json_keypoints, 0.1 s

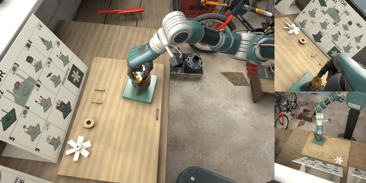R 516 -155 136, 0 1 -100, 89 46 0, 9, tips 10 31 123, 16 64 126, 6 45 69, -10 41 62, -22 41 57. Camera 365 280 721, 19 -53 -83, -93 -37 3
{"arm": {"points": [516.1, -155.7, 255.9, 503.2, -161.6, 135.9, 528.7, -148.5, 135.9], "thumb": [9.7, 30.8, 123.4], "index": [15.5, 64.3, 125.5], "middle": [6.5, 44.7, 68.7], "ring": [-9.8, 41.3, 62.4], "little": [-21.8, 40.6, 56.7]}}

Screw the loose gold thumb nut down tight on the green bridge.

{"arm": {"points": [514.3, -153.8, 256.6, 498.3, -161.1, 136.6, 529.7, -145.0, 136.6], "thumb": [15.7, 25.0, 123.5], "index": [15.5, 68.4, 125.6], "middle": [6.4, 44.7, 68.3], "ring": [-9.8, 41.2, 61.9], "little": [-21.6, 40.6, 56.9]}}
